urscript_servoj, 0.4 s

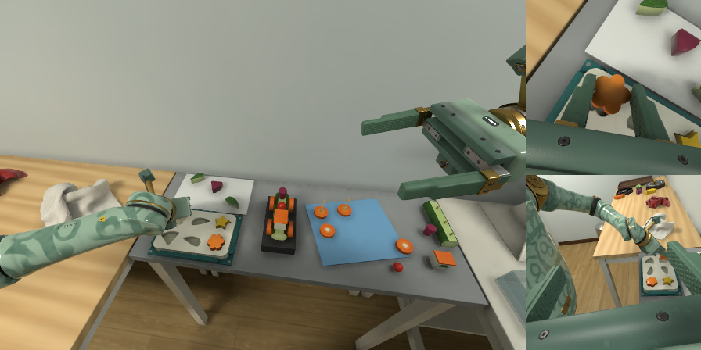R joints 46 50 -22 119 -73 82 -69, 366 -123 399, -15 97 -20, 99 15 1, 110. L joints 39 54 -61 119 42 -92 -72, 482 292 75, 63 18 -75, 30 -95 2, 38. Torso joints 390. Base. Camera 129 9 580, 71 8 -70, 11 -99 0
servoj([0.7964, 0.8724, -0.3755, 2.0688, -1.2676, 1.4297, -1.1980]) # right
rq_move(0) # right
servoj([0.6757, 0.9502, -1.0611, 2.0748, 0.7351, -1.6076, -1.2604]) # left
rq_move(167) # left
set_torso([0.390])
set_base([0.000, 0.000, 0.0000])

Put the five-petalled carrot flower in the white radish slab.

servoj([0.7967, 0.8727, -0.3755, 2.0698, -1.2680, 1.4292, -1.1969]) # right
servoj([0.6587, 0.9502, -1.0631, 2.0684, 0.7232, -1.6159, -1.2320]) # left
rq_move(189) # left
set_base([0.000, 0.000, 0.0002])
